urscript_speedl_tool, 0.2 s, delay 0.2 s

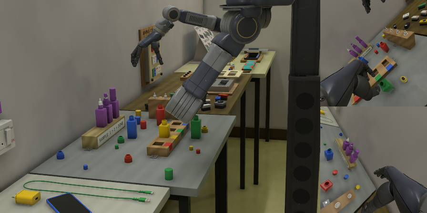R -67 332 1973, 0 100 0, -98 0 -19, 96, tips 15 -12 123, 21 106 124, 4 106 125, -13 107 122, -28 104 102. L 113 442 1658, 0 100 0, 89 0 -46, 17, tips 15 -25 124, 15 -70 125, 7 -43 74, -10 -41 66, -22 -40 59. Base. Camera 576, -1 26 97, 100 4 0

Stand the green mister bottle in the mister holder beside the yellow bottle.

speedl(in_tool([0.002, 0.002, 0.000, 0.00, 0.00, 0.00]), a=5) # right
rq_move(0) # right
set_thumb([0.000, 0.000, 0.000]) # right
set_index([0.000, 0.000, 0.000]) # right
set_middle([0.000, 0.000, 0.000]) # right
set_ring([0.000, 0.000, 0.000]) # right
set_little([0.000, 0.000, 0.000]) # right
speedl(in_tool([0.001, 0.002, 0.005, 0.00, 0.00, 0.00]), a=5) # left
rq_move(210) # left
set_thumb([0.000, 0.000, 0.000]) # left
set_index([0.000, 0.000, 0.000]) # left
set_middle([0.000, 0.000, 0.000]) # left
set_ring([0.000, 0.000, 0.000]) # left
set_little([-0.001, 0.005, 0.005]) # left
set_base([0.000, 0.000, 0.00])
